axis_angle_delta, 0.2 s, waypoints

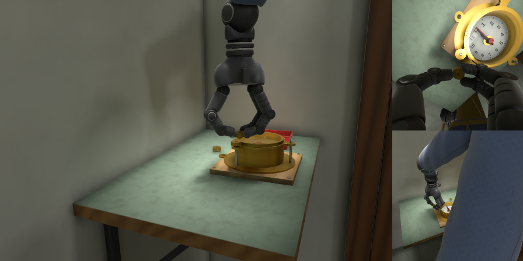R 627 72 107, 0 1 -100, -16 -99 -1, 14, tips 0 -20 158, 15 17 160, -15 16 160. Base. Camera 41 374 279, 92 -31 -23, -33 -94 -3

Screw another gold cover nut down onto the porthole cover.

position: -0.1 -4.1 0.5; rotation: -0.02 0.00 1.00 23.2; gripper: 0.1; thumb: 0.0 0.5 -0.3; index: 0.0 -0.4 -0.2; middle: 0.0 -0.3 -0.2
base: 0.0 0.0 0.0
